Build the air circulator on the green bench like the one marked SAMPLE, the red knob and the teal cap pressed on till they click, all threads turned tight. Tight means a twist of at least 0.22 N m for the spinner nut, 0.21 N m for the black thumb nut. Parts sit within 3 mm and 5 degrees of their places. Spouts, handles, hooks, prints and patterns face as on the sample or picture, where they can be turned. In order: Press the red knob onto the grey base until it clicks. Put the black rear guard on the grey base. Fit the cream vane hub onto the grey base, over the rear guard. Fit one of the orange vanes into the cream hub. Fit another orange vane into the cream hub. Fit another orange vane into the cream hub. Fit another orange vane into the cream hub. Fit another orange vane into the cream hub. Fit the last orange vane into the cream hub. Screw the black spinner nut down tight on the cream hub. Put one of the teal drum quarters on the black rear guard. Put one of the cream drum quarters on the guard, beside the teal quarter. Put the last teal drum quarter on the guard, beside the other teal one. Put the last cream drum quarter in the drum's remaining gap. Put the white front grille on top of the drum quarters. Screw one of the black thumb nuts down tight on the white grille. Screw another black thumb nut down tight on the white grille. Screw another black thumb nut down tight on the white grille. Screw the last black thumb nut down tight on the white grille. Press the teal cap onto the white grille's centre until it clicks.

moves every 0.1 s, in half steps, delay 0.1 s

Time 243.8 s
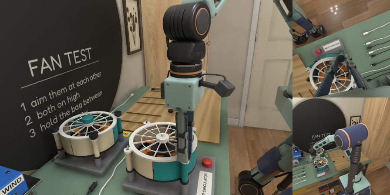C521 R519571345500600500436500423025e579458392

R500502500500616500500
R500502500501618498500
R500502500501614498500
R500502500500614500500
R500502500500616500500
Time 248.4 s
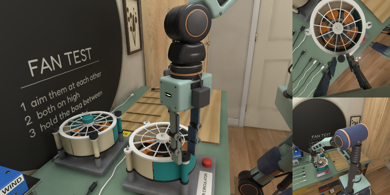C521 R519571345500600500560500580039e589456372

R499500502500386500500
R500500500500384500500e491498518
R500500500500386500500
R500500500500386500500
R500500500500386500500
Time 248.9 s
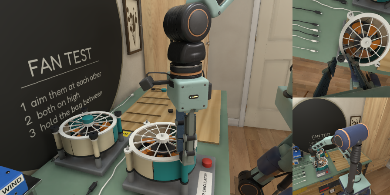C521 R519571345500600500457500590039e586456378

R500500500500384500500
R500500500500384500500
R500500500500386500500
R500500500500384500500
R500502500500386500500
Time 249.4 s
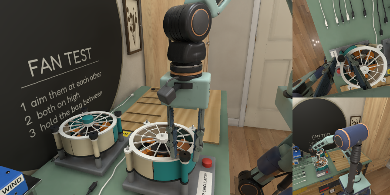C521 R519571345500600500400500502039e582457385

R500502500500386500500
R500500500500386500500
R500498500500384500500
R500500500500384500500e487508522
R500502500500384500500
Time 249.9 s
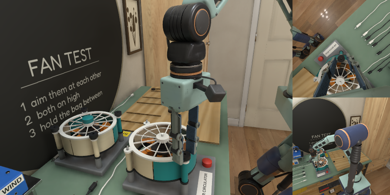C521 R519572345500600500453500412039e578459393

R500500500500386500500
R499500502500386500500
R500500500500400500500
R500500500500422500500
R500500500500450500461
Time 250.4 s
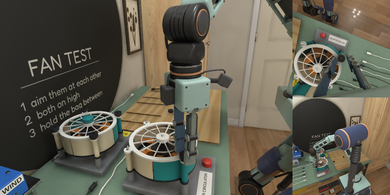C521 R519572345500600501540501408039e574462400

R500500500500480500500
R500500500500496500500
hold
hold
hold
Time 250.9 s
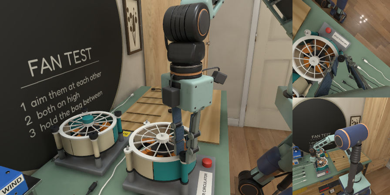C521 R519572345500600501554501416026e573462400

hold
hold
R499500502500520500500
R499500502500544500500
R500500500500576500500
R500500500500602500500
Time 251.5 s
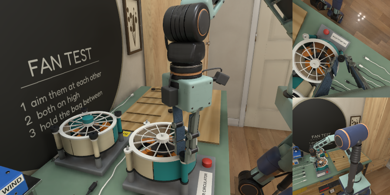C521 R519572345500600501533501406026e575461398

R500500500500612500500
R500500500500616500500
R500500500500616500500
R500500500500614500500
R500500500500614500500
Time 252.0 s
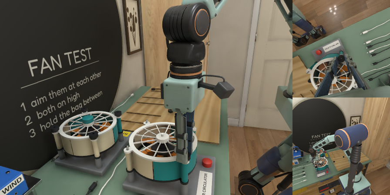C521 R519572345500600501433500426026e579458390

R500500500500614500500
R500500500500614500500
R500500500502614501500
R500500500502616501500
R500500500500614500500
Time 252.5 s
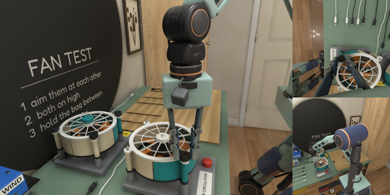C521 R519572345500600500403500526026e583456383

R500500500500614500500
R500500500500614500500
R500500500500616500500
R500500500500616500500
R500500500500616500500
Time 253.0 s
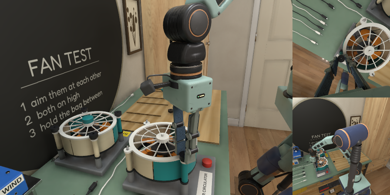C521 R519572345500600500479500598026e586456377

R500500500500614500500e514502469
R500500500500614500500
R500500500500616500500
R500500500500614500500
R500500500500616500500
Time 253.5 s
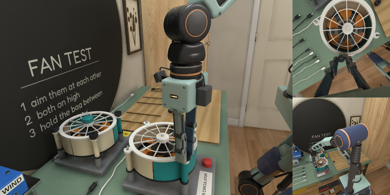C521 R519572345500600500584500554026e590456369

R500500500500614500500
R500500500501616498500
R500500500501618498500
R500500500501616498500
R500500500501616498500
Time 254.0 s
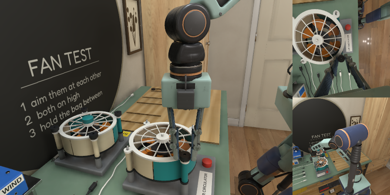C521 R519572345500600499592500460027e593458362

R500500500502612501500
R500500500502596501500
R501500503500574500500e511512469
R502500501500542500500
R500500500502516501500
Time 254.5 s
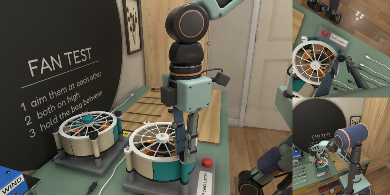C521 R519572345500600499531499405025e596460355

hold
hold
R500500500500504500514
hold
hold
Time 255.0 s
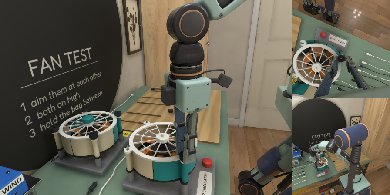C521 R519572345500600499528499404039e596460355

hold
R500498500
R499486502e507502492
R501472503e513500489
R501466510501492498500e513492501
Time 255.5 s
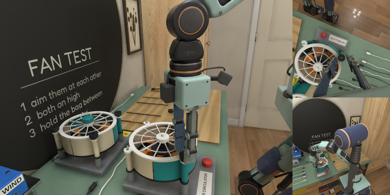C521 R519568345500600499527499404039e598460353

R502466524500484500500
R501476557500466500500
R502486585500446500500
R503496600501436498500
R505504604501434498500
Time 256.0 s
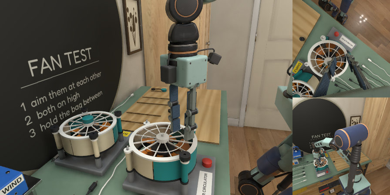C521 R520563362500600499562499421039e598454364

R507508605500432500500
R506510606500432500500
R504514605500434500500
R504516603500432500500
R504518605503432499500
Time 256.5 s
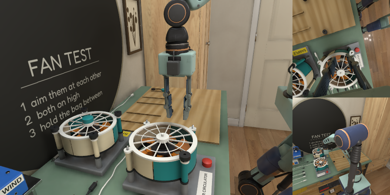C521 R522566391500600499597500475039e595450380

R505518604503434499500
R505520604500432500500
R505522604500434500500
R505524604500434500500
R505524601500432500500e473512545
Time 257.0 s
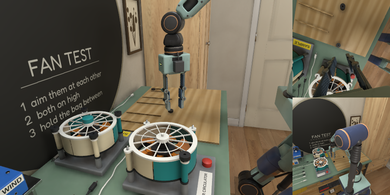C521 R524573423500600499591500542039e589451393

R505524604500432500500
R505526601502434501500
R505530601502434501500
R505532601500434500500
R505534601500436500500
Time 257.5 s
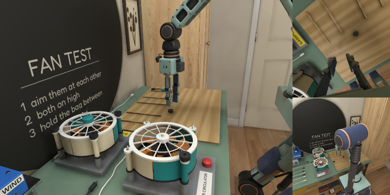C521 R525580448501600500553500585039e581457409

R504534598502438501500
R504540594502438501500
R505544585500444500500
R502544559500462500500
R501540533502478501500
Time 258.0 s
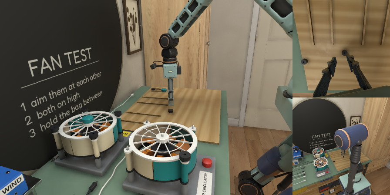C521 R526591472501600499505500600039e576466427

R500528512
R501518503502498501500
R500510500
R501506498
hold
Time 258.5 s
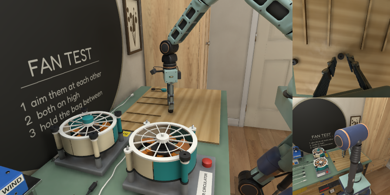C521 R526596473501600501500499600039e575468429

hold
hold
R498512499
R498524499499500502500
R500524500
R500518500
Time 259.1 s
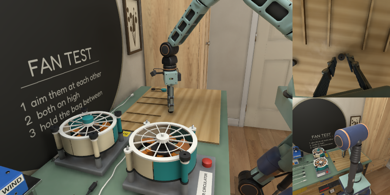C521 R526600473500600500500500600039e574470431

R500512500
R500508500
hold
hold
R500500500500500500461
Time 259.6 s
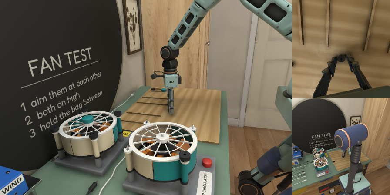C521 R526602473500600500500500600039e573471431

hold
hold
hold
hold
hold
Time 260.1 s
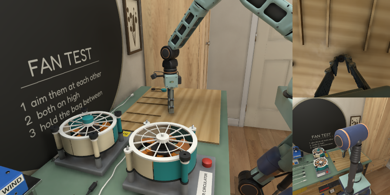C521 R526602473500600500500500600025e573471431

hold
hold
R498484499
R495466492500492500500
R489450472500466500500
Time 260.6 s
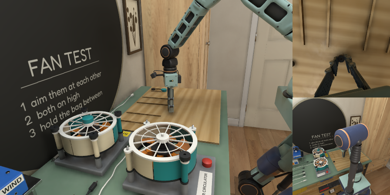C521 R526598473500600500498500600025e574469430

R482440449500440500500
R475440436501426498500
R476448432499420497500e519472469
R474454431498418499500
R473456428498416499500
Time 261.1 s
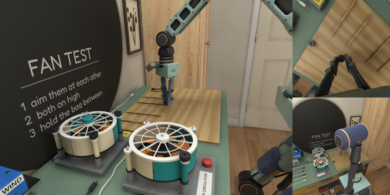C521 R520584456500600500435500576025e581460423

R475460429500416500500
R474464431500418500500
R474464431498418499500
R472464430498416499500
R474468431500418500500
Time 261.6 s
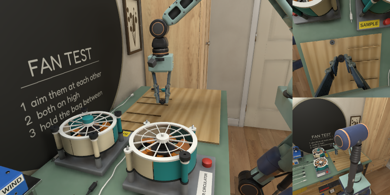C521 R512572434501600501400501497025e584457419

R474470431499418502500
R474472431497418501500
R474474431498416499500
R476476432500418500500
R474478431500418500500
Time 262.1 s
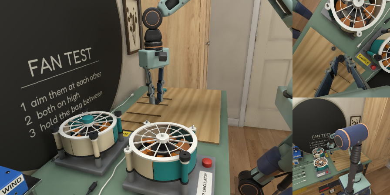C521 R504565415500600501432501426025e583457417

R474480431498418499500
R474484431498418499500
R476490432499420502500
R476496434499424502500
R482508449500440500500
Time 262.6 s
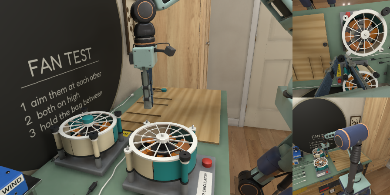C521 R497562397500600501500501400025e577461416

R487520467500460500500e479516492
R496522484498480499500e487510494
R499518497
R500514500499500502500
R500508500
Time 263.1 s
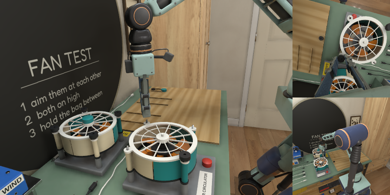C521 R496567394500600500514500401025e574464415

R500502500
hold
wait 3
R502506501
R502510501497500501500e498506515
R499512502e498508520
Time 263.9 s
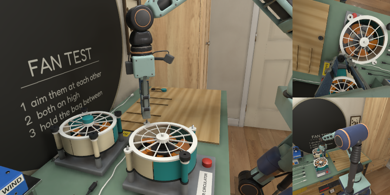C521 R497568394500600500514500401025e574464416

R499512502e496508514
R500510500
R500510500
R500512500
R500516500
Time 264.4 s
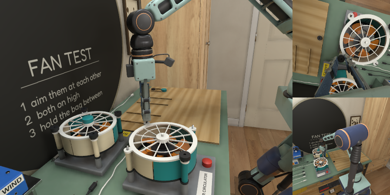C521 R496569394500600499514499401025e573465418

hold
hold
hold
R497500501500520500500
R497500501500544500500
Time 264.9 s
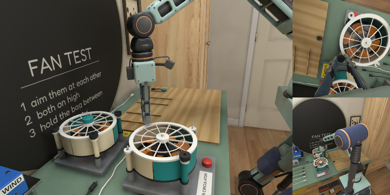C521 R497571394500600499512499401025e573466418

R499502502500574500500
R499502502500600500500
R500502500500612500500
R500502500500616500500
R500502500500614500500
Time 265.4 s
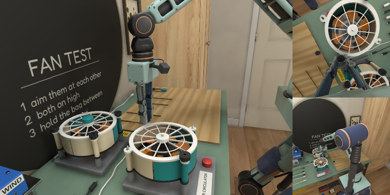C521 R497571394499600500434499425025e574463410

R500502500502614501500
R500502500502614501500
R500502500500616500500
R500500500500614500500
R500500500502614501500
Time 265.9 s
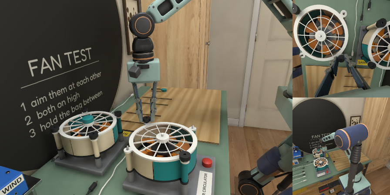C521 R497571394499600501403499525025e574461402

R500500500502616501500
R500500500500616500500
R500500500500616500500
R500500500501616498500
R500500500501614498500
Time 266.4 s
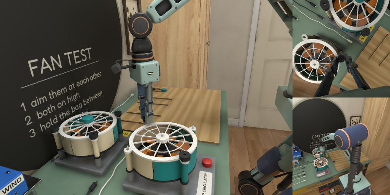C521 R497571394500600501478499598025e574462394

R498500499502616501500
R498500499502616501500
R498500499500614500500
R498500499502616501500
R498500499503614499500e498508464
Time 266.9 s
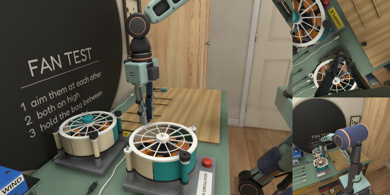C521 R497571394501600500577499564025e574463386

R498500499500616500500
R498500499502616501500
R497500501503616499500
R497500501500614500500
R497500501500616500500
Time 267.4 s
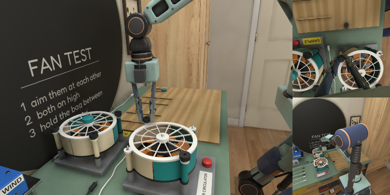C521 R496571394500600498587499451025e574465378

R499500502500616500500
R499500502500614500500
R499500502501612498500e499518462
R499500502501594498500
R500500500500572500500
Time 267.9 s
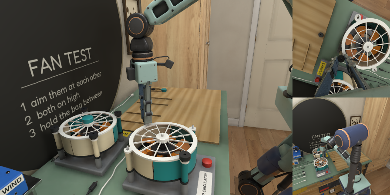C521 R496571394499600498503498400025e574469369

R500500500500540500500
hold
hold
R499500502500500500514
hold
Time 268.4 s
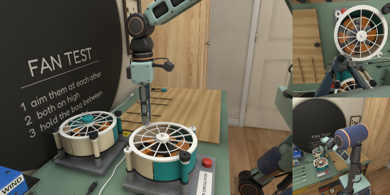C521 R496571394499600499485498401025e574469368

hold
R500500500
R501500498500496500500
R500500500500480500500
R500500500500458500500
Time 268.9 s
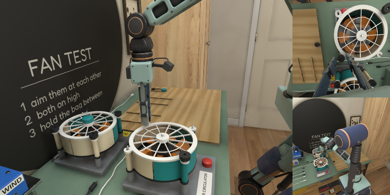C521 R496571394499600499488498401039e574469369

R500500500500428500500
R500500500502400501500
R502500501502390501500
R501500498500384500500
R500500500500386500500
